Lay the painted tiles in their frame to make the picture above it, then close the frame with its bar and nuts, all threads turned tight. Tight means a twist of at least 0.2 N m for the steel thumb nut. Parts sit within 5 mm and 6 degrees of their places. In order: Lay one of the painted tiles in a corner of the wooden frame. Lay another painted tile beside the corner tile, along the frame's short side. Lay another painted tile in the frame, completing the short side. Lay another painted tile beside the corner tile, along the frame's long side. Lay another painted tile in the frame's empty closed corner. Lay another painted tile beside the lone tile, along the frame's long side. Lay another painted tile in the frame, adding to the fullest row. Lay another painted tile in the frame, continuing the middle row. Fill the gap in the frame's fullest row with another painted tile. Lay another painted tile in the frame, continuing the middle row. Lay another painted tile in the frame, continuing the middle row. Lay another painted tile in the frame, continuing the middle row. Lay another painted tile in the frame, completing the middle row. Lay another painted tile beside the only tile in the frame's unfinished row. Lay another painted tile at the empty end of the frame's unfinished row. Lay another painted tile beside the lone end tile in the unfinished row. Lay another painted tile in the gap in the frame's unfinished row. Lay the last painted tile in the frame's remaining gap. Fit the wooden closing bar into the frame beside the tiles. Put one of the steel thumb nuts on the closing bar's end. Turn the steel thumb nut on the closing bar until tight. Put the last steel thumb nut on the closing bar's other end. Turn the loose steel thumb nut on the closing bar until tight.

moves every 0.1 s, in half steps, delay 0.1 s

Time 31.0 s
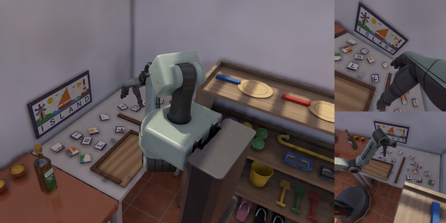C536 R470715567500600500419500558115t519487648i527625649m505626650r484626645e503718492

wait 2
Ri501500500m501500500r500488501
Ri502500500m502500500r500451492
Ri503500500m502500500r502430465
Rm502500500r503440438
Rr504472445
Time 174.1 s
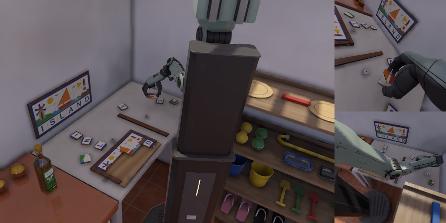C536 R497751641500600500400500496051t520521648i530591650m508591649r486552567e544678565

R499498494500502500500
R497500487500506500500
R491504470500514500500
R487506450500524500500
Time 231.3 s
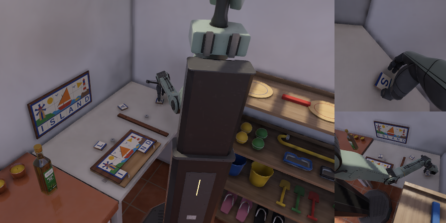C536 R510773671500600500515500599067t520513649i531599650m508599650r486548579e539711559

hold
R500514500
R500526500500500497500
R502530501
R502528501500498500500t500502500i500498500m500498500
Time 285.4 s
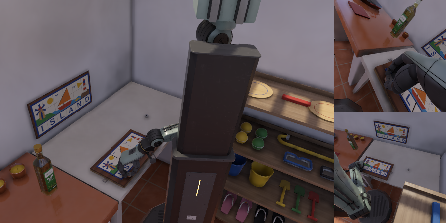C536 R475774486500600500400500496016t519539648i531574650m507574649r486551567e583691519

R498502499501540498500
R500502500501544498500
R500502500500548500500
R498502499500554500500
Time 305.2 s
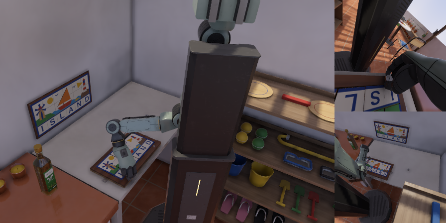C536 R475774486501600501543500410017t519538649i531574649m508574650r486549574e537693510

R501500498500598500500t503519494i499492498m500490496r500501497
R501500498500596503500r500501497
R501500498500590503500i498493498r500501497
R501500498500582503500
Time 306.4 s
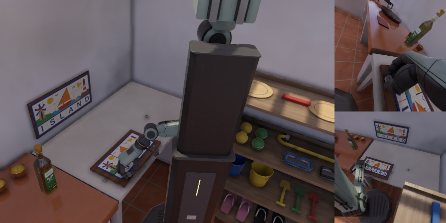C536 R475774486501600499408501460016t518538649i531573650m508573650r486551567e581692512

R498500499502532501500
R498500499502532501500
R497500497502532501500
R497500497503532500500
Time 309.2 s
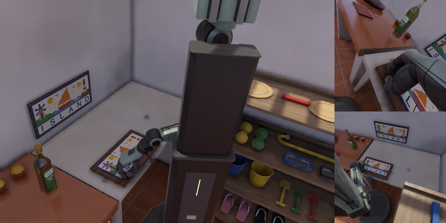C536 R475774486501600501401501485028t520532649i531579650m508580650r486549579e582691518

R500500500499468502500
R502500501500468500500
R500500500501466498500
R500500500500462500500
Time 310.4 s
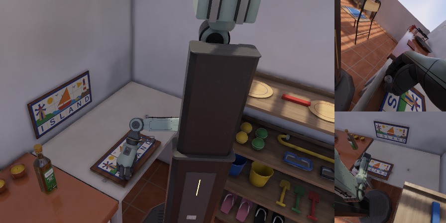C536 R475774486500600501469500405028t520532649i531579650m508580650r486549579e565695509

R499500502500402497500
R500500500501400498500
R500500500501400498500
R500500500503406497500t500502500i500498500m500498500
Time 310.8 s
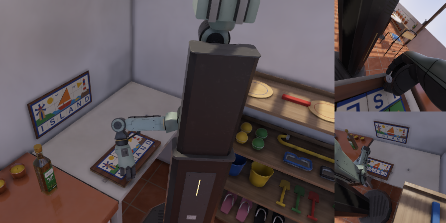C536 R475774486499600500542500409028t520532649i531579650m508580650r486549579e543694510

R500500500503420497500t500505500i500495500m500495500
R500500500501440498500
R500498500501468498500t500504500i499495500m500495500
Rt500499500i499500500m500495500
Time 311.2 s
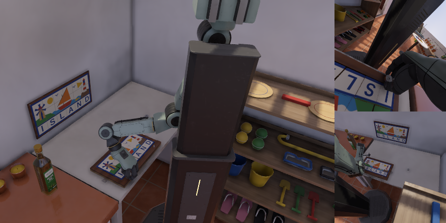C536 R475774486500600500582500443020t520536649i531576650m508575650r486549579e528691507

Rm500495500
Rt500506499i499496499m500499499
R499502502500508500500t501512497i499493498m500496497r500500496
R499502502500532500500t501515496i499491498m500495497
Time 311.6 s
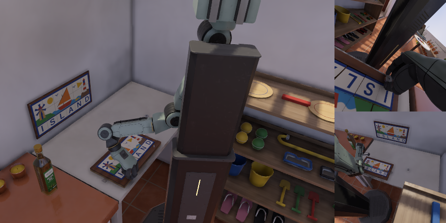C536 R475774486500600500583500444019t520536649i531575650m508573650r486549579e527691507

R502500501500558500500t501511497i499492498
R502500501502580501500t501512497i499492498m500494498r500500497
R502502501502594501500t502514496i499491497m500493497r500500497
R502502501500600500500t502516495i498490497r500500497
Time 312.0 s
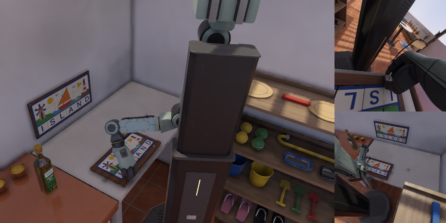C536 R475774486501600501547500412017t519538648i531575650m508573650r486549574e536693509

R500500500499598502500t503516495m499492497r500501497
R501500498500596503500r500501497
R501500498502592501500r500501497
R501500498502582501500
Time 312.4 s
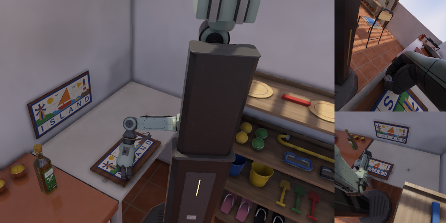C536 R475774486502600500474501403016t519537648i531574650m507572649r486550571e557695510

R501502498502574504500t503517495m500494497r500501498
R500500500502566504500
R500500500500556503500
R501500498500548503500
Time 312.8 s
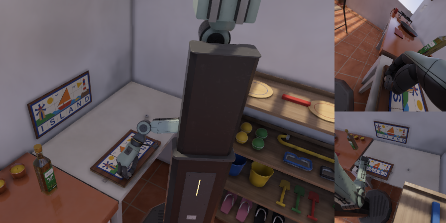C536 R475774486501600500428501431016t520537648i531574650m507572649r486551568e574693509

R501500498502544501500
R500502500502540501500
R500500500502538501500
R501500498502536501500m500495498r500501499
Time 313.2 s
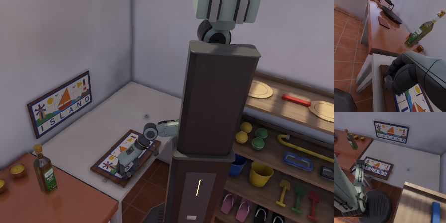C536 R475774486501600500409501458016t520537648i531574650m507572649r486551568e581692512

R500502497500532500500
R498502499500532500500
R498500499500532500500
R500500497503532500500
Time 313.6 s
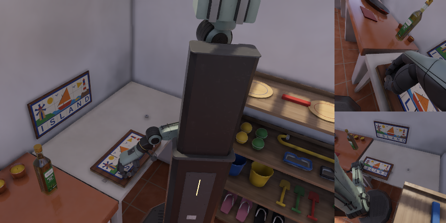C536 R475774486501600500402500483016t519537648i531574650m507572649r486552567e583691516

R498502499503532500500
R498500499500536500500
R498500499500538500500
R498502499501542498500
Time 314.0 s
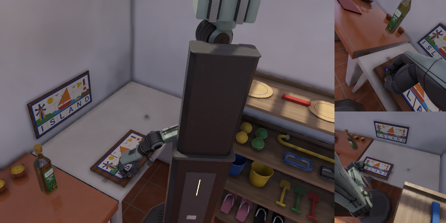C536 R475774486500600500400500509016t519537648i531574650m507572649r486552567e581691520

R498500499501546498500t503514496i499492497m500496498
R498500499502544501500t501505499i500497499m500498500
R498500499502538501500t500499500i500501500m500501500
R498500499501524498500
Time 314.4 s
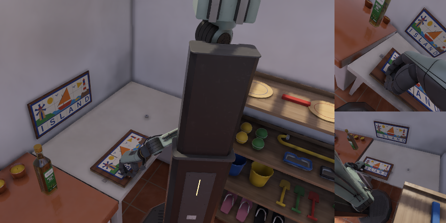C536 R475774486500600500409500540018t518536648i531574650m508572650r486552567e575692521

Rt501500500
Rt501500500i500501500m500501500
Rt501498500i500503500m500503500
Rt501497500i500504500m500504500
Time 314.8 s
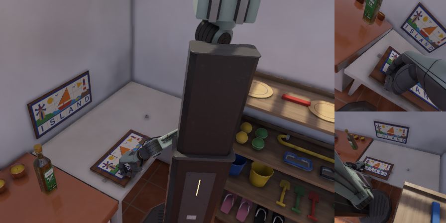C536 R475774486500600500412500547021t518535649i531575650m507574649r486552567e573693521

hold
R500500500500494500500i500502500m500503500r500499502
R500500500500480500500t500501500r500497507
R502500501500466500500t500501500r500497508
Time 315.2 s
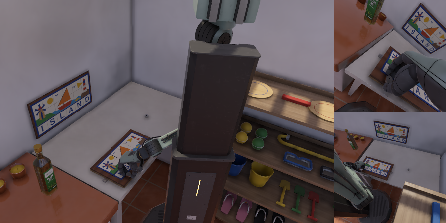C536 R475774486500600500410500543028t519532649i531579650m508578649r486551568e573693521

R502500501500458500500r500498508
R502500501500456500500m501501500r500500506
R500500500499458502500r500500504
R500500500499462502500
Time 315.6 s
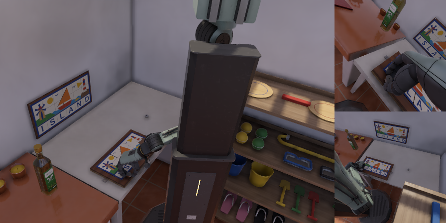C536 R475774486501600501401501513027t519533649i531579650m508579649r486549578e579692521

R500500500498464499500
R500500500498466499500
R499500502500468500500
R500500503500468500500
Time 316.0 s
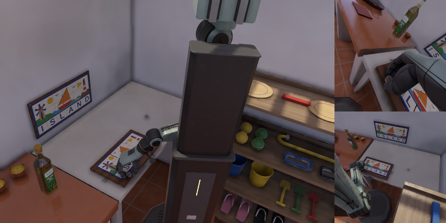C536 R475774486501600500401501486028t519533649i531579650m509580649r486549579e582691518

R500500500500468500500
R500500500500468500500
R500500500500466500500
R500500500500462500500
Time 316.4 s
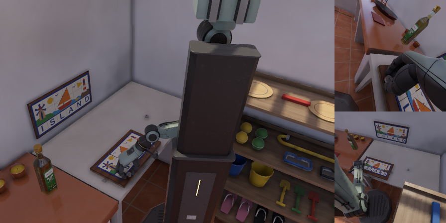C536 R475774486501600501408501462028t519533649i531579650m509580649r486549579e582692514

R500500500500458500500
R500500500500454500500
R499500502498450499500
R500500503498442499500
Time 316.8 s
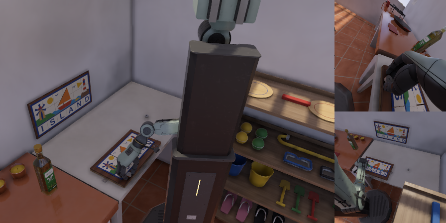C536 R475774486500600501425501434028t519533649i531579650m509580649r486549579e578693510

R499500502500436500500
R499500502500428500500
R499500502501418498500
R500500500500410497500
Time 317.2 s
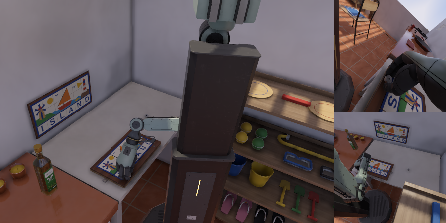C536 R475774486499600500468500405028t519533649i531579650m509580649r486549579e565695509

R500500500500404497500
R499500502501400498500
R499500502503400497500
R500500500503404497500t500502500i500497500m500499500
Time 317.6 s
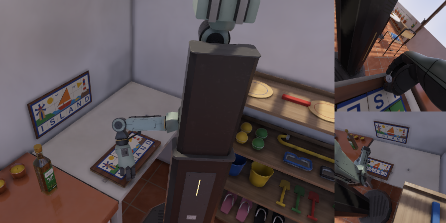C536 R475774486499600500540500408028t519533649i531579650m509580649r486549579e543694510

R500500500501418498500t500505500i500495500m500496500
R500500500501436498500i500495500
R500500500503466497500t500505500i500494500m500496500
R500500500501490498500t500499500i500499500m500496501
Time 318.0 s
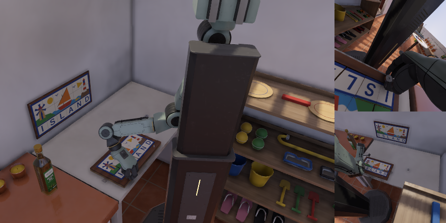C536 R475774486500600500582500443021t519536649i531576650m509576649r486549579e528691507

Rm500496500
Rt500502499i499496499m499500500
R500500500501506498500t501510498i499493498m499498498r500500499
R500500500501530498500t502516496i499490497m499495497r500500496
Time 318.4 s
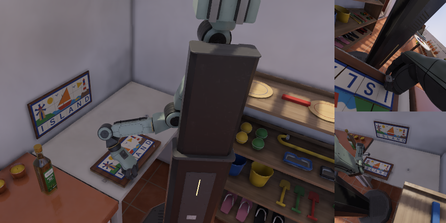C536 R475774486500600500583500444020t519535649i531575651m508575650r486549579e527691507

R500500500502556501500t502516496m500494497
R502500501500578503500r500500496
R502500501499592502500t503517495i498490497m500494498r500500497
R502500501500598500500t503518495i497489497m500493498r500500497
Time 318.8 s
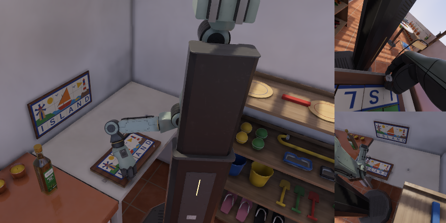C536 R475774486501600501548500412017t518537649i532574650m508574649r486549575e535693509

R503500500502600501500r500501497
R501500498500598503500r500501497
R501500498500592503500r500501497
R501500498500582503500
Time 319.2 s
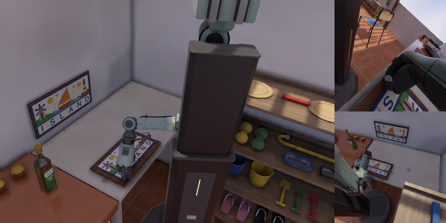C536 R475774486501600500475501403017t518537649i531574650m508573649r486550571e556695510

R501500498500574503500t504519494r500501497
R501500498502566501500
R501500498502558501500
R501500498500550503500
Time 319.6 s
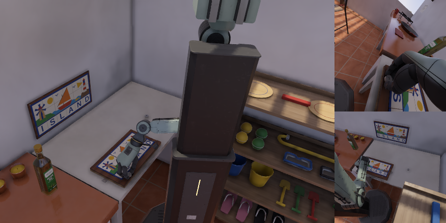C536 R475774486502600500429501430017t518537649i531574651m508573649r486551568e573694509

R501500498502544501500
R500502497502540501500
R500502497502538501500
R500500497502534501500
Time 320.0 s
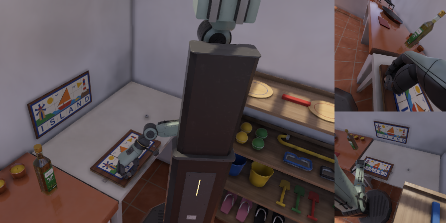C536 R475774486501600500409501458017t518537649i531573650m508573649r486551568e581692512

R500500497502532501500
R500502497502532501500
R500502497502532501500
R500500497501532498500
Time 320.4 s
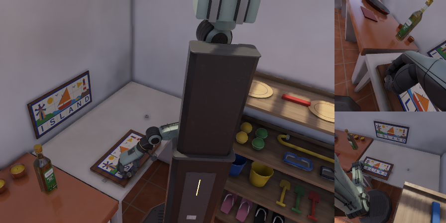C536 R475774486500600500402500482017t518537649i531573650m508573649r486551568e583691516

R498500499501532498500
R498500499502534501500
R500500497502536501500m500495498r500501500
R498502496503542500500
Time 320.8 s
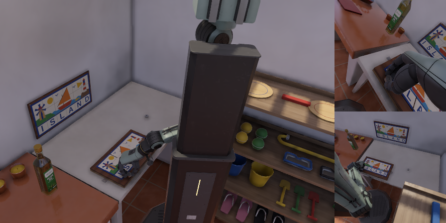C536 R475774486500600499400500508017t518537649i531574651m508573649r486551568e581691520

R497500497503546500500t504516495i499491497m500496498
R497500497503544500500t502507499i500496499m500498500
R497500497501538498500t500499500i500501500m499500500r500499500
R497500497500524500500m500501500
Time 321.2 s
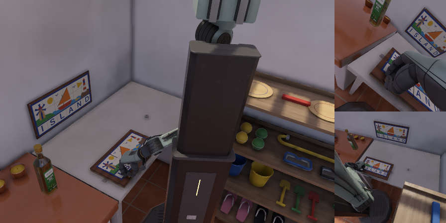C536 R475774486500600500408500540018t517536649i531573650m508573650r486552568e575692521

Rt501500500i499502500
Rt501500500m500501500
Rt501499500i500503500m500502500
Rt502497500i500506500m500506500r500499502
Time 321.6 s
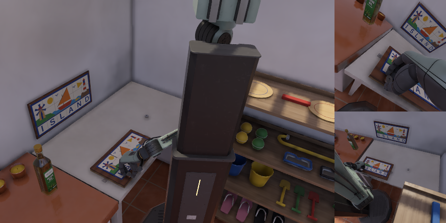C536 R475774486500600500412500547022t517534649i530575651m508575650r486551568e573693521

R500500500t502497499i500505500m500505500r500499506
R500500500501494498500i500502499m500503500r500499506
R502500501501480498500t501500499r500499507
R502500501500466500500t501501500r500499506
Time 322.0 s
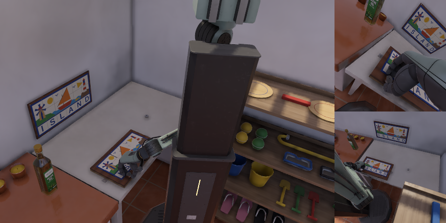C536 R475774485501600500410501543030t519531648i530580650m508580650r486549573e573693521

R502500501499458502500r500499505
R502500501500456500500
R500500500500458500500
R500500500499462502500r500500501
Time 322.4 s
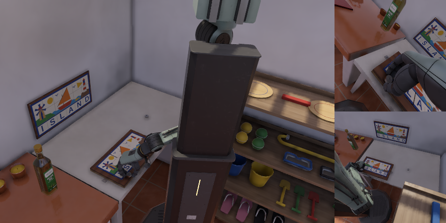C536 R475775486501600501401501512028t520532648i530580650m508580650r486548579e579692521

R500500500499464502500
R500500500500466500500
R502500501500468500500
R499500502498468499500
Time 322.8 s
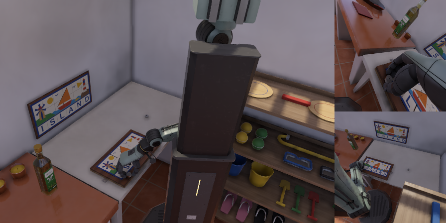C536 R475775486500600501401501485028t520532648i530580650m508580650r486548580e582691518

R499500502498468499500
R500500500500468500500
R500500500500466500500
R500500500500464500500
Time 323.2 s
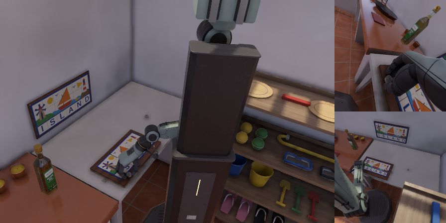C536 R475775486501600500408501462028t520532648i530580650m508580650r486548580e582692514

R500500500500460500500
R500500500500454500500
R499500502500448500500
R500500503498442499500
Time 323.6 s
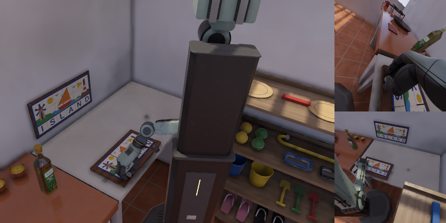C536 R475775486500600501425500434028t520532648i530580650m508580650r486548580e578693510

R499500502498436499500
R500500500501428498500
R500500500501418498500
R499500502500410497500
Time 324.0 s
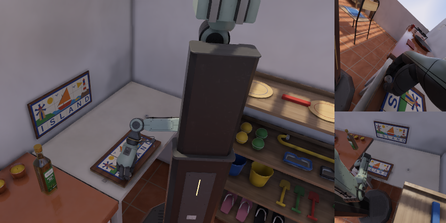C536 R475774486500600500468500405028t520532648i530580650m508580650r486548580e565695509

R499500502500404497500
R499500502501400498500
R499500502501400498500
R500500500503404497500t500501500i500499500m500498500
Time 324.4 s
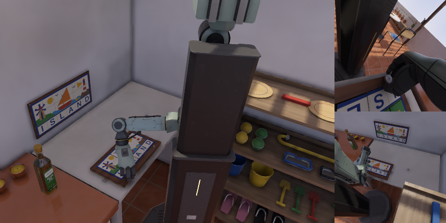C536 R475775486499600500540500408028t520532648i530580650m508580650r486548580e543694510

R500500500503418497500t500504500i500497500m500496500
R500500500501436498500m500496500
R500500500501466498500t500503500i500496500m500496500
R500498500501490498500t500503500i500496500m500495500
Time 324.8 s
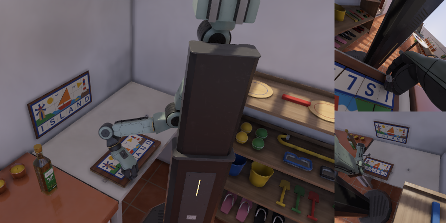C536 R474775486500600500582500443022t520535648i530577650m508576650r486548580e528691507

R502500501t500499500i500501500m501500500
Rt500506498i500499499m500498498r500500499
R500500500500506500500t501513496i499496498m500495497r500500496
R500500500500528500500t501514496i499494498m499493497
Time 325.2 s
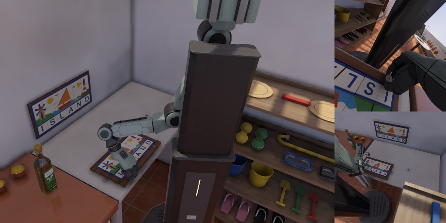C536 R475775486500600500583500444020t520536648i531576649m508575649r486548579e527691507

R502500501500556500500r500500496
R503500500502578501500t501509498i499496499m500496499r500500497
R503500500502592501500t502510498m500496499r500500497
R503500500500600500500t502512497i499495499m500495498r500501497
